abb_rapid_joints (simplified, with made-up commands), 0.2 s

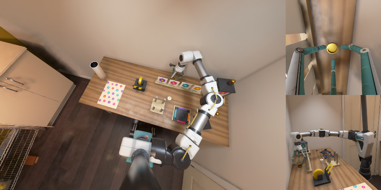R joints 104 32 -95 56 -86 91 -120, 726 -213 892, 3 -1 -100, 80 -60 3, 61, tips 0 -37 199, 32 18 200, -32 18 200. Torso joints 248. Base. Camera 149 4 1746, 35 7 -93, 19 -98 0
MoveAbsJ [104.0,32.0,-94.6,55.5,-86.3,90.8,-119.7], v10, fine, tool0;
g_MoveTo 61.0;
Set_thumb [0.0,-37.0,199.4];
Set_index [31.9,18.1,199.6];
Set_middle [-32.1,18.4,199.6];
Set_torso [248.4];
Set_base [0.0,0.0,0.0];

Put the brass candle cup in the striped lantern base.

MoveAbsJ [103.2,31.9,-94.6,55.8,-86.1,90.1,-116.3], v60, fine, tool0;
g_MoveTo 61.2;
Set_thumb [0.0,-36.6,199.5];
Set_index [32.2,18.2,199.6];
Set_middle [-32.5,18.5,199.7];
Set_base [-0.1,-0.2,0.0];
